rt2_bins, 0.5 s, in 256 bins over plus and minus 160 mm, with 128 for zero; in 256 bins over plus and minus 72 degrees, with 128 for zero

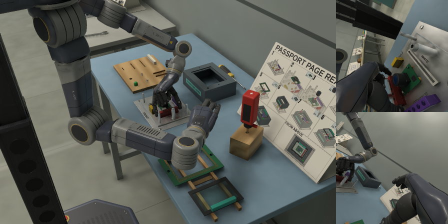R 422 -312 148, 48 48 -74, 53 52 67, 96, tips 15 -12 123, 21 106 124, 4 106 125, -13 107 122, -28 104 102. L 422 -44 32, -1 -49 -87, 100 1 -2, 57, tips 13 2 124, 15 -95 125, 6 -45 64, -10 -42 57, -22 -41 52. Base. Camera -24 -1082 845, 32 74 -59, 90 -43 -6

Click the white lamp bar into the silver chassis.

0 128 128 128 128 128 128 0 128 128 128 128 128 128 128 128 128 128 128 128 128 128 128 128 129 136 128 128 128 79 129 133 127 127 122 127 128 128 132 128 129 132 127 128 131 128 128 128
